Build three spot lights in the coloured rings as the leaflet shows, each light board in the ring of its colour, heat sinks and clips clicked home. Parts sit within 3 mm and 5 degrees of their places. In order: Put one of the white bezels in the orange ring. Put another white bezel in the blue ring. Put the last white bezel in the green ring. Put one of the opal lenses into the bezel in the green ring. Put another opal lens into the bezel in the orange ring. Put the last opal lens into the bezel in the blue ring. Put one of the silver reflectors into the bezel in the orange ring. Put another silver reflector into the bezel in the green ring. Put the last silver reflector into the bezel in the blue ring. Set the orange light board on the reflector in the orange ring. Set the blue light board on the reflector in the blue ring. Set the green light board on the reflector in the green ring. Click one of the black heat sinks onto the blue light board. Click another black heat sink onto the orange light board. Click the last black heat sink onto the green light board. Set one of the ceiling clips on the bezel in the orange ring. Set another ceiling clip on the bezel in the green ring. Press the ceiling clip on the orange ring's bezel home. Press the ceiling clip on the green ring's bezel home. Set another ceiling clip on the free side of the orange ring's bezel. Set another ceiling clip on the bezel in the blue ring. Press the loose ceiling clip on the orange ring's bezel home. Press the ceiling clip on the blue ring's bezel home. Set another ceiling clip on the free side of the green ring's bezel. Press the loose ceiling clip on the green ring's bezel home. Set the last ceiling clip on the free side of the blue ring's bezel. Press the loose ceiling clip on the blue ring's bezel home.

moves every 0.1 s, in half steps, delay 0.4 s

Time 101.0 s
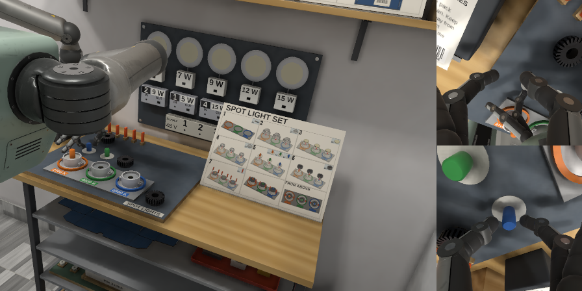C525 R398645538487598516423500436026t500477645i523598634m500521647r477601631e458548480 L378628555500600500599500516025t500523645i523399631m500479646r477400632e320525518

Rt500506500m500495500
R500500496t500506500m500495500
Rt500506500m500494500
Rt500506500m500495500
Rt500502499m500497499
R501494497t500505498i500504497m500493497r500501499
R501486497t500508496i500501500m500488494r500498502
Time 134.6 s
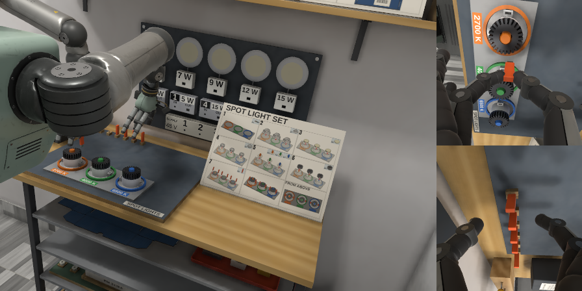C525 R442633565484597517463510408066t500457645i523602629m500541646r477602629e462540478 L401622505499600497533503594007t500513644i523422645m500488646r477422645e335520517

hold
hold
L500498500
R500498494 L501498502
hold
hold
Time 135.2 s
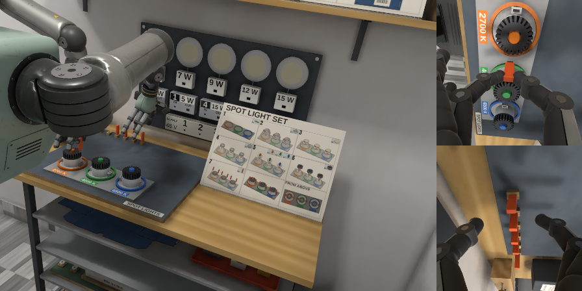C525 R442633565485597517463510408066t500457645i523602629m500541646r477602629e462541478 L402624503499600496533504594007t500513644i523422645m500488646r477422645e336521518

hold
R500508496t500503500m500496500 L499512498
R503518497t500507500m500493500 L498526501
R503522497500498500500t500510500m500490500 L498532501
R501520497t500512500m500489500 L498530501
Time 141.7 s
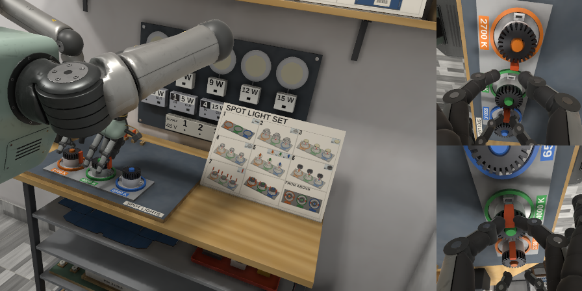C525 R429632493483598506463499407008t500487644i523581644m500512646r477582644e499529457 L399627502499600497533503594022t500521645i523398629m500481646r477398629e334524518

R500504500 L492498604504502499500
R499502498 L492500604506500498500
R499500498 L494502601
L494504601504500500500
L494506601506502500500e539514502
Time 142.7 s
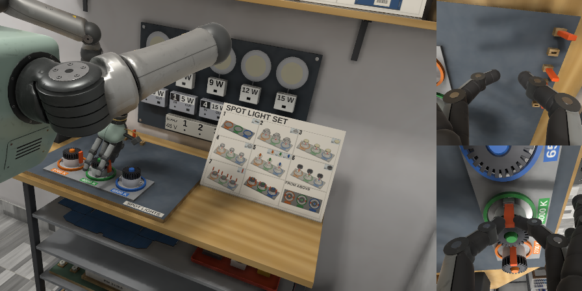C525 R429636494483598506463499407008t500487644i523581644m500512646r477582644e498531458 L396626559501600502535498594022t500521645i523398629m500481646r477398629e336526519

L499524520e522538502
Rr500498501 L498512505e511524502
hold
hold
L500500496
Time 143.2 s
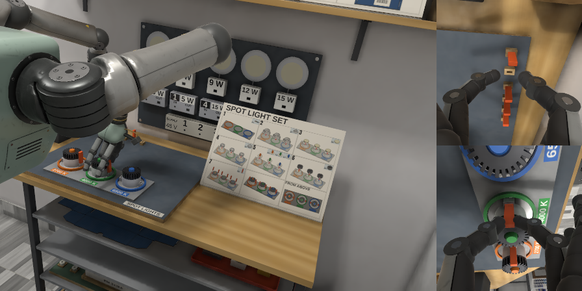C525 R429636494483598506463499407008t500487644i523581644m500512646r477581644e498531458 L394632582502600504535496593022t500521645i523398629m500481646r477398629e348537521

Rt500514494m500476488r500499500
R499500498t500505498m500491497r500500499 L499508498
R499502498t500499500m500500501r500501500 L499518498
R499502498m500501500 L499522496
Rt500499500 L499518496
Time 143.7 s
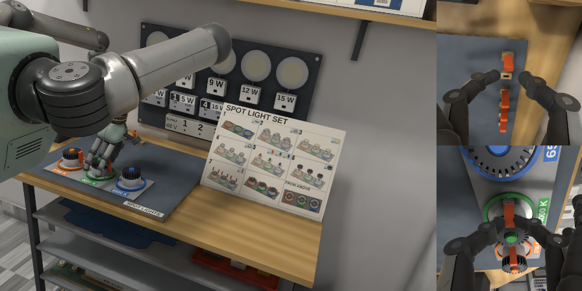C525 R429635494483598506463499407008t500487644i523581644m500512646r477579645e498531458 L394634583502600505535495593022t500521645i523398629m500481646r477398629e349540521

Rt500499500m500500499 L499514498
Rt500497500m500502499 L499508498
R499488498t500495500m500504499 L499504496
R499476496t500495500
R497474486t500497500i500508495m500503500r500508495
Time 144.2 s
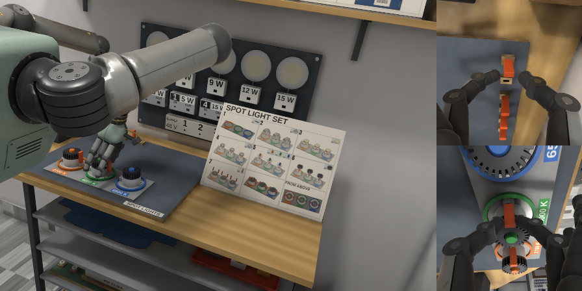C525 R429636494483598506463499407012t500485644i523581644m500514647r477580645e498531458 L394638583501600505535495593022t500521645i523398629m500481646r477398629e350542521

R495480476i500513492r500515490
R495488476i500516489r500516489
R495496481i500513491r500513491
R496504489i500509493r500510493
R498510494i500506495r500506496
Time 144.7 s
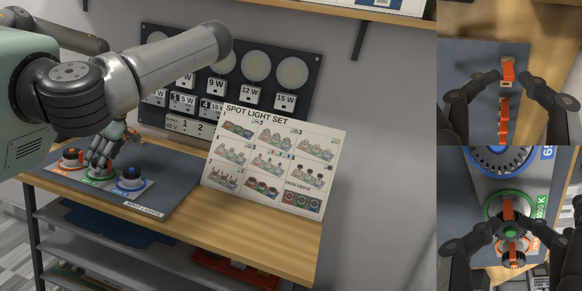C525 R428633493483598506463499407019t500480644i523581644m500518646r477580645e498529457 L394640583501600505535495593022t500521645i523398629m500481646r477398629e350543521

R499516496r500504497
R499522496t500499501
R500528496t500497502
R500532496
Rt500494504
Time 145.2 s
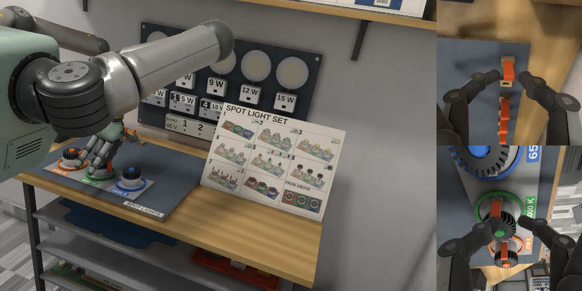C525 R427632489483598506463499407021t500480644i523601631m500518646r477600631e499529456 L394640583501600505535495593022t500521645i523398629m500481646r477398629e350543521

R498526490t500491505
R498504488t500490506
R498484488t500489507
R497482493t500491505
Rt500497501 L499494496
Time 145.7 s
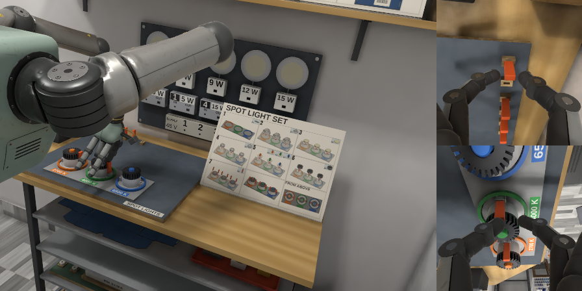C525 R428633490484598509463502407016t500485641i523600631m500518646r477602630e499530457 L394640582501600505535495593022t500521645i523398629m500481646r477398629e350544521

Rt500503498
Rt500505498
Rt500504498
hold
L499500496
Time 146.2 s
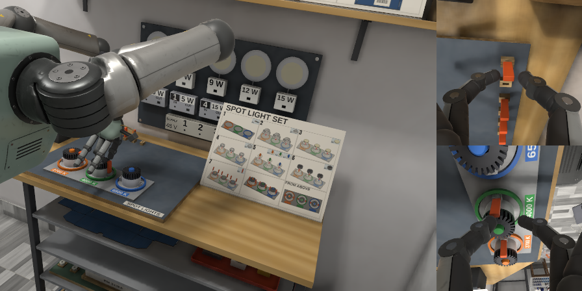C525 R427630488483598506463500407026t500474648i523601631m500518646r477602630e499528456 L394640583501600505535495593022t500521645i523398629m500481646r477398629e350543521

hold
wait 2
R500490500e499488496 L499500496t500497500m500503500
R500482504 Lt500496500m500505500
R501478519 Lt500496500
R502478540502500499500 Lt500496500m500505500
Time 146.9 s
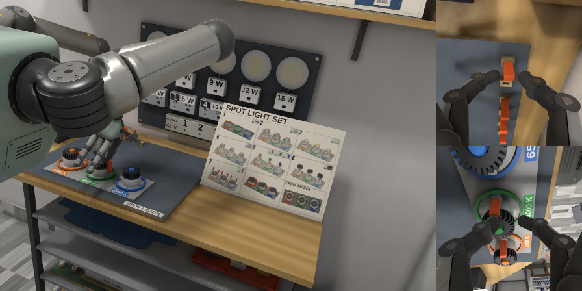C525 R427630488483598506463499407021t500479645i523601631m500518646r477602630e499528456 L394640583501600505535495593022t500521645i523398629m500481646r477398629e350543521

R503480559 Lt500496500m500505500
R503484576504500500500 Lt500496500m500505500
R504490588 L497490497t500497499m500506498
R505494597504500500500e463502531 L498476494t500490495i500503503m500517491r500505504
R505496599506500498500 L497462486t500482491i500505504m500528484r500506505
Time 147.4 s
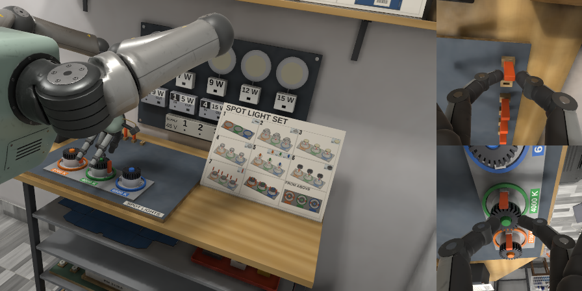C525 R428626493483598506463500407021t500479645i523601631m500518646r477602630e498525456 L394640583501600505535495593013t500517645i523398629m500486647r477398629e350544521

R507496598506500498500 L495452470t500480490i500506505m500529483r500506505
R505498599506500500500 L491450443498498501500i500506505m500529484r500506505
R505500597506500500500 L488456419i500506505r500506505
R505506599506500500500 L486464402496500501500i500507505r500507505
R506508600506500500500 L485470394494500502500i500507504r500507504
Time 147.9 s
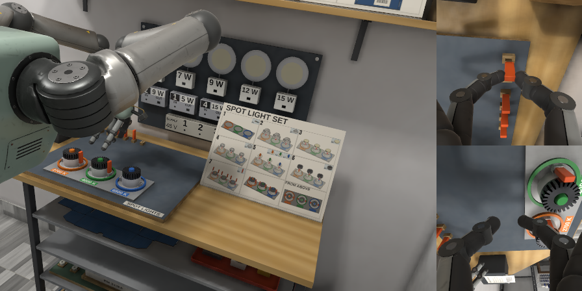C525 R429624518484598509463503407021t500479645i523601631m500518646r477602630e489525462 L394636582502600505535495593008t500515644i523400631m500489646r477401632e348540521

R505510599506500500500 L487476392i500507504r500507504e448478492
R507514596506502500500 L487482392496500500500i500507504r500507504e456478491
R506518583 L486486390494500502500i500507504r500507504e468472489
R505522569506500498500 L487488387494500502500i500507504r500506503e474474488
R504524544 L486494385494500502500i500507503e477486491
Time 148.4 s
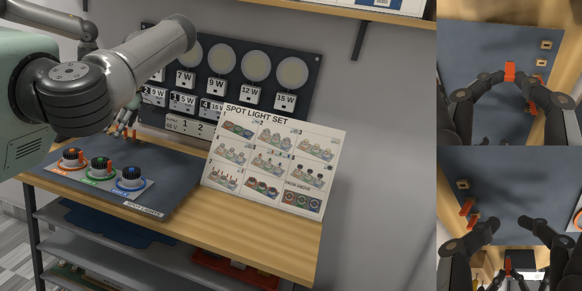C525 R431625544484598513464506407021t500479645i523601631m500518646r477602630e474530473 L391626563501600503535496594008t500514644i523408638m500489646r477409638e330530521

R503520518 L486498390494498502500r500503501e481496496
R503512503 L489502397494498502500
L491508409494500502500
R501500497 L494518438
L497522463
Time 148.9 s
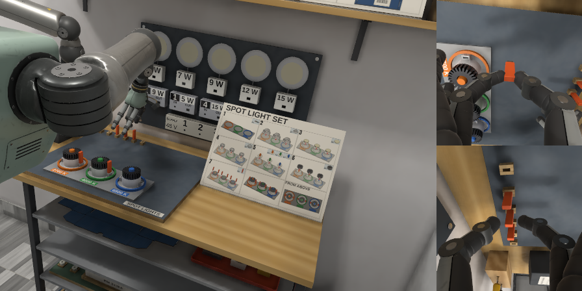C525 R432631568484597516464509407021t500479645i523601631m500518646r477602630e452543480 L387622530500600500534500594008t500514644i523420644m500489646r477420644e319523517

L499522481
R502498495 L500518494498500501500
L501512497
L501508497
hold
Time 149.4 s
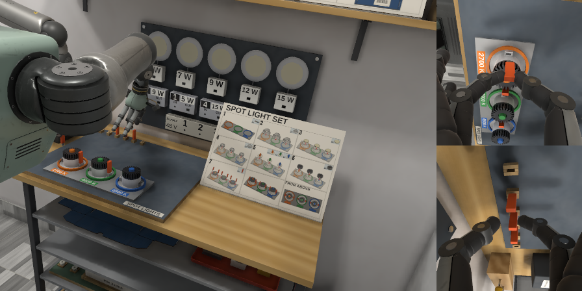C525 R432633569485597517463510407021t500479645i523601631m500518646r477602630e450545481 L384625510499600497534503594008t500514644i523423645m500489646r477422645e317525518

hold
hold
hold
hold
R503498492 L504496499
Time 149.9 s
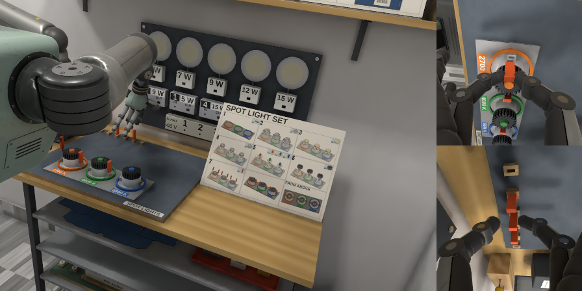C525 R433633569485597517463510408021t500479645i523601631m500518646r477602630e451545481 L384628510499600496534504594008t500514644i523423645m500489646r477422645e318527519

hold
L503498497
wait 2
R502508495 L502510499500498500500
R502518495501500502500 L502522499500496500500
R502522495 L502524499
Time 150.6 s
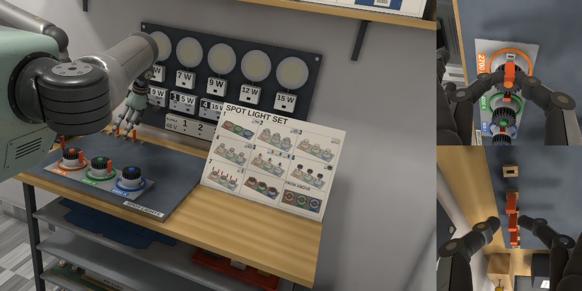C525 R433633569485597517463510408021t500479645i523601631m500518646r477602630e452544481 L384628510499600496534504594008t500514644i523423645m500489646r477422645e318527519

R502518495 L501518497
R502514495 L501512497
R502508495 L503508497
L502506495
R500500494 L502506495
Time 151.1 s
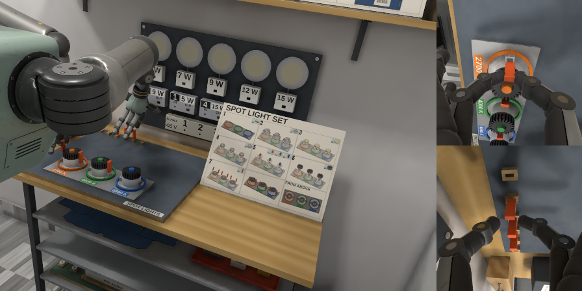C525 R433637568484597517463510408021t500479645i523601631m500518646r477602630e452546481 L385633510499600496532504595008t500514644i523423645m500489646r477422645e319530519

L501506497
L501506497e504498500
hold
L501498497
hold
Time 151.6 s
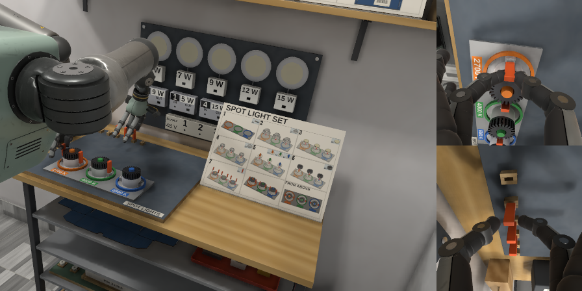C525 R433639568484597517463510408021t500479645i523601631m500518646r477602630e452548481 L385635510499600496532504595008t500514644i523423645m500489646r477422645e320532520

hold
Rt500502500m500499501 L501502497t500486494m500523489r500501500
R502500495t500505500m500496501 L501504497t500495498m500508497r500501500
Lt500501500m500499500r500499500
Rt500505500m500494500 Lr500499500
R500498496t500505500m500494500 Lt500501500
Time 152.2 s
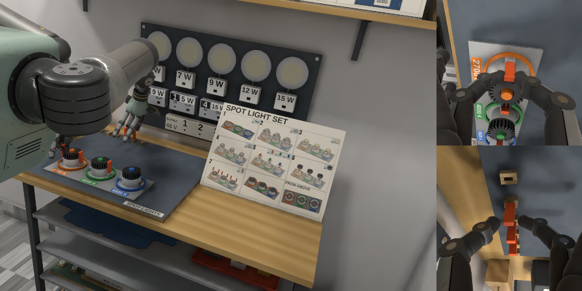C525 R433639568484597517463510408021t500479645i523601631m500519646r477602630e452548481 L385636510499600496532504595008t500514644i523423645m500489646r477422645e320531520

R500496496t500505500m500494499 L501496497t500501500m500500499
R500490496t500504498m500492496 L501486497t500503500i500498499m500498500r500499499
R502480495t500512494i500499501m500480490r500497502 L500478496t500504500m500496500
R504466488t500519490i500496503m500471483r500494505 L498476488m500497500
R508456476t500520490i500493506m500470483r500494505 L494478479i500490495m500497500r500490495
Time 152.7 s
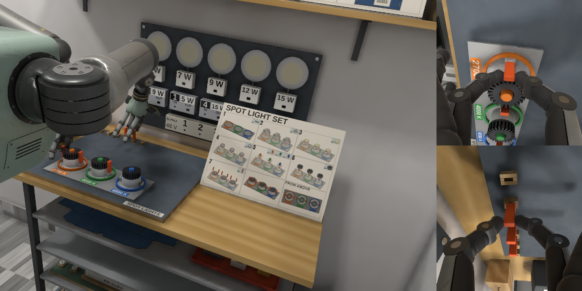C525 R433639568484597517463510408011t500485645i523601631m500514648r477602630e452548481 L385637510499600496532504595012t500516644i523423645m500486646r477421645e320532520

R516458453498500501500i500493505m500469483r500494505 L493486477i500484491r500484491
R523462431i500494505r500494505 L494496479
R526466415496500501500i500493505r500493505e589450464 L497506486i500486491r500488492
R528472406494498502500i500493504r500494504e584454457 L500510494t500501501i500490493r500491493
R529478401i500496502 L501516497i500493495
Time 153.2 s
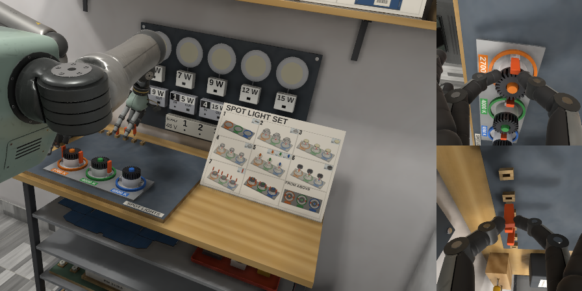C525 R434631565484597517463510408008t500487644i523596635m500512646r477597634e457542480 L384632507499600496532504595020t500520644i523417642m500482646r477416642e319529519

R528482399494498502500i500497502r500496502 L501520497r500496497
R528484399i500495502r500496502 L499526496
R527486402494498502500r500496502 L498532494498500501500t500504502i500498498
R529490401494498500500i500497501r500495502
R529492403494498500500i500496502r500495502 L496524491t500508505
